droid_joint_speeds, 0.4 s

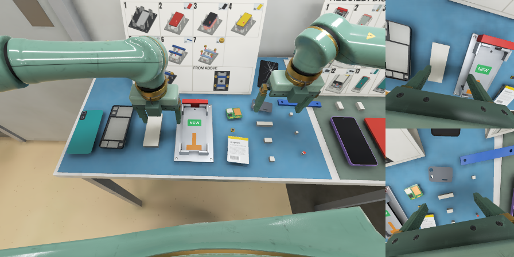R joints 93 61 -97 115 -127 96 -147, 437 -286 903, 0 0 -100, -13 -99 0, 110. L joints 92 22 -99 102 110 -95 103, 445 51 886, 1 -1 -100, -14 -99 1, 86. Torso joints 304. Base. Camera 147 -7 1324, 51 -5 -86, -11 -99 0

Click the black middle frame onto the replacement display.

[-0.01, 0.00, 0.00, -0.01, 0.00, -0.01, 0.00, 0.00, -0.08, 0.63, 0.10, 0.18, -0.05, -0.02, -0.48, 0.22, 0.003, 0.000, 0.000, 0.000]
